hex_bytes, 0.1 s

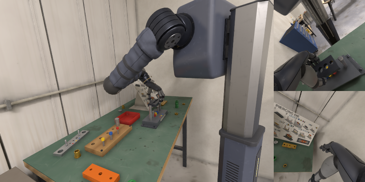R 442 -5 1133, 0 100 0, -62 0 79, 96, tips 15 -12 123, 21 106 124, 4 106 125, -13 107 122, -28 104 102. L 103 259 829, 0 100 -1, -88 0 48, 48, tips 15 -15 124, 20 -78 126, 4 -78 125, -13 -78 122, -27 -86 110. Base. Camera 1206, -2 21 98, 100 8 0

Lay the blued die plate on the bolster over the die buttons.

8008008008008008000008008008008008008008008008008008008008008008007F4803875800800800A6E800800800800800800800800800800800800800800800800800800
